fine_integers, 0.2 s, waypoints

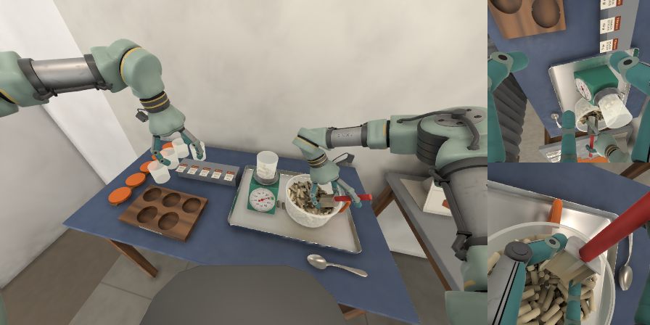R 476 -327 904, -28 -54 -79, -87 48 -3, 88, tips 0 -11 147, 67 41 145, -54 41 145. L 515 184 1069, 10 -15 -98, 99 13 9, 96, tips 0 56 147, 48 -28 147, -49 -28 147. Base. Head 0 40. Camera 112 0 1368, 76 0 -65, 0 -100 0
47596,-32745,90396,12872,-22057,4665,8842,0,-1062,14711,6655,4104,14460,-5367,4147,14514,51466,18367,106889,19665,22173,-612,9611,0,5623,14651,4828,-2798,14657,-4860,-2811,14658,0,0,0,-3,6991

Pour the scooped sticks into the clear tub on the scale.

48630,-31536,87760,12921,-22091,4680,7367,0,1174,13344,6590,3092,14621,-4842,2055,14682,51421,18402,106908,19668,22175,-603,9650,0,5594,14645,4857,-2819,14657,-4886,-2837,14657,5,9,1,11,6991
